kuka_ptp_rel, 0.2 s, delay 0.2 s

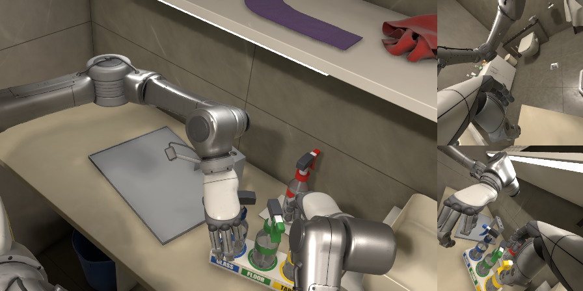R joints 31 70 1 120 102 -72 -11, 571 -312 312, 15 25 -96, 51 81 29, 49, tips 13 18 134, 25 83 135, 7 83 135, -11 44 71. L joints 89 20 -65 83 -73 62 128, 473 -213 258, 19 -13 -97, 56 83 0, 49, tips 13 -18 134, 26 -83 135, 7 -83 136, -11 -43 71. Torso joints 714. Base. Camera 29 -606 976, 55 55 -63, 76 -65 10

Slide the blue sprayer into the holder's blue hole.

END
